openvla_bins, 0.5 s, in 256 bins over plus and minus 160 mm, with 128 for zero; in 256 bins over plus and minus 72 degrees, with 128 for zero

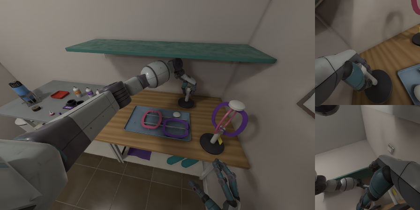R 180 271 406, -47 -64 61, 52 -76 -40, 119, tips 21 -14 152, 30 130 154, 6 130 154. L 241 -91 837, 3 76 65, -100 2 3, 14, tips 22 -39 153, 35 -74 155, 9 -72 154. Base. Head 24 41. Camera 597, 0 -75 -66

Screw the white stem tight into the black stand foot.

128 128 128 128 128 128 255 128 128 128 128 128 128 128 128 128 44 119 139 129 126 126 0 128 128 128 128 128 128 128 128 128 128 128 128 128 128
